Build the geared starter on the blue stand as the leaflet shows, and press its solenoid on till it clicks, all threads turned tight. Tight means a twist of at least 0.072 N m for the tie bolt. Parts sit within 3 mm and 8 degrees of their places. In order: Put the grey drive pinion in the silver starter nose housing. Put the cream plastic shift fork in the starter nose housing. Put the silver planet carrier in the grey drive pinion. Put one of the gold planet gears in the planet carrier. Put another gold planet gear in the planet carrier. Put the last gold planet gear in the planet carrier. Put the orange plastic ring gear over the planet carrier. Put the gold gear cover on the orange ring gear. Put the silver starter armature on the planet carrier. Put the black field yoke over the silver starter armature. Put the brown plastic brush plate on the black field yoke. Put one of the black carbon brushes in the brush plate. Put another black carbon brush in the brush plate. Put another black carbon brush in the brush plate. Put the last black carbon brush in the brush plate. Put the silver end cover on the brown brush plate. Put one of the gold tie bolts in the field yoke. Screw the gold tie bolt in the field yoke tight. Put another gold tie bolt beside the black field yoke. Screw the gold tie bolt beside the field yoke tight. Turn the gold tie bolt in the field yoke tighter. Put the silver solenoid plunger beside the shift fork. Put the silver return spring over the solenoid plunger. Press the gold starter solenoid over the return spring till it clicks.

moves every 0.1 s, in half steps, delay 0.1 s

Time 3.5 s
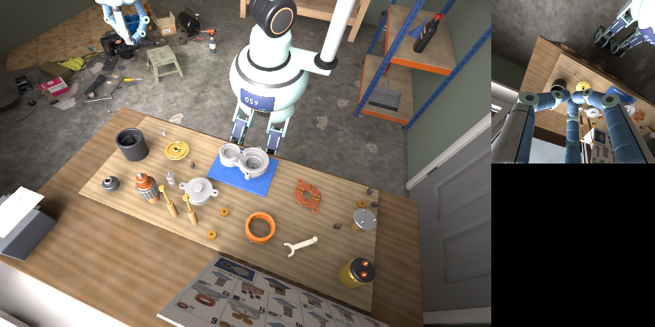C555 R435581405500600501593500464003t500487642i507503641m493503641e509495442

hold
R498502496
R496514484
R489528468
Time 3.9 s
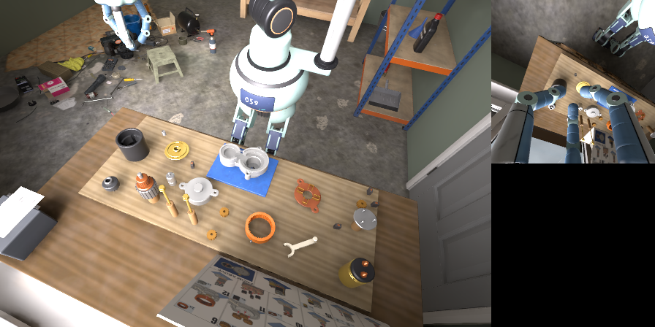C555 R435581405500600501593500464026t500478647i518510646m482510646e509495442

R482544447
R478556431
R475564424
R474568420
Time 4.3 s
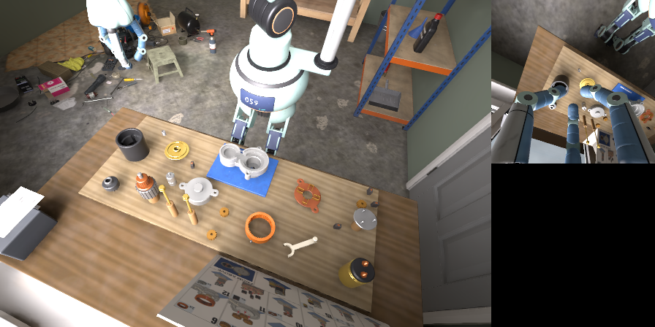C555 R431590394500600501593500464027t500478647i519511647m481511647e501499435

R474570416
R474568416
R474568416
R473568418
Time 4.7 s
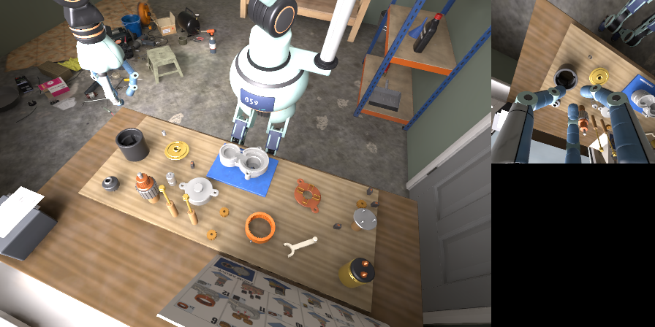C555 R425605376501600501593500464027t500478647i519511647m481511647e489509423

R473570418496498502500
R473570418
R473568418
R473568418
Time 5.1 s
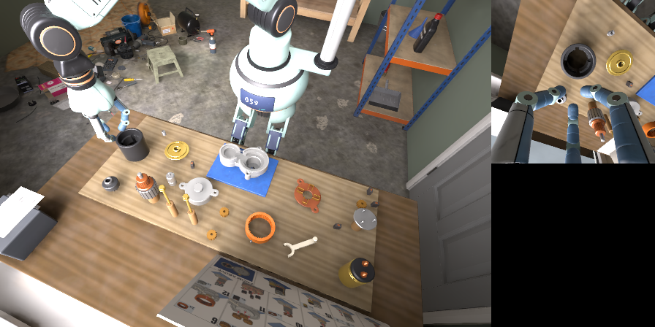C555 R420620359501600501594500465027t500478647i519511647m481511647e479523411

R475564424
R477556434
R485540452
R490524470
